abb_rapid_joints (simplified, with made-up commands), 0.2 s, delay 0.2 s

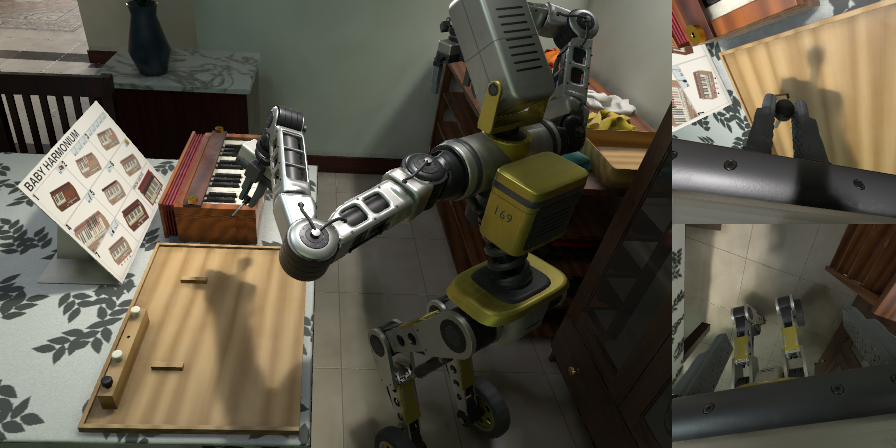R joints 141 39 -110 102 -50 97 -122, 370 -162 334, 0 0 -100, 0 -100 0, 110. L joints 102 106 -81 129 -102 99 -43, 302 480 205, 28 29 -91, -83 -41 -38, 17. Torso joints 329. Base. Camera -540 835 824, 65 -46 -60, -54 -84 6
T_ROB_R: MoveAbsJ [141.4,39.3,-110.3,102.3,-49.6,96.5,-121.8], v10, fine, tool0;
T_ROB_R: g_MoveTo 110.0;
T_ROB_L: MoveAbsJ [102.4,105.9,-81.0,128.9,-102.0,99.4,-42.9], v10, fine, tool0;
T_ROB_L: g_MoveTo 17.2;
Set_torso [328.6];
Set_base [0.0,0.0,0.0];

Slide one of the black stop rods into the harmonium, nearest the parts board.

T_ROB_L: MoveAbsJ [92.2,85.1,-85.9,138.6,-116.9,101.7,-45.4], v500, fine, tool0;
T_ROB_L: g_MoveTo 0.1;
Set_base [0.1,0.0,0.0];
